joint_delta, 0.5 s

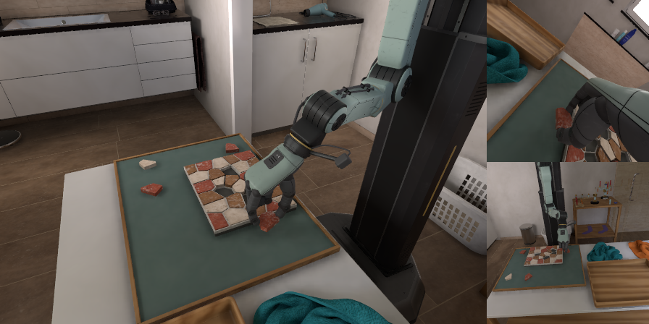R joints -25 -10 111 -16 -67 28, 483 149 61, 1 1 -100, 100 -1 1, 24, tips 19 26 149, 20 85 150, 8 53 81, -13 49 72. Torso joints 693. Base. Camera 713 590 554, -30 -77 -57, -93 37 -1

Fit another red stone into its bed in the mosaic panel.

R506559464333321826485t501516497i502485497m500501495r500502495 B500500500
